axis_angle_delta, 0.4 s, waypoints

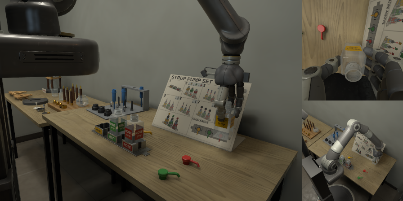R 616 -105 174, 3 1 -100, 94 34 3, 52, tips 0 -38 175, 30 35 178, 0 38 178, -30 35 178. Base. Camera 1 -557 381, 53 82 -23, 84 -54 3

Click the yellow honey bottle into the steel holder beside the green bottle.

position: -8.1 11.1 6.6; rotation: -0.04 0.28 -0.96 1.9; gripper: 3.7; thumb: 0.0 2.0 -0.5; index: 0.0 -0.9 -0.2; middle: 0.0 -1.4 -0.3; ring: 0.0 -1.0 -0.2
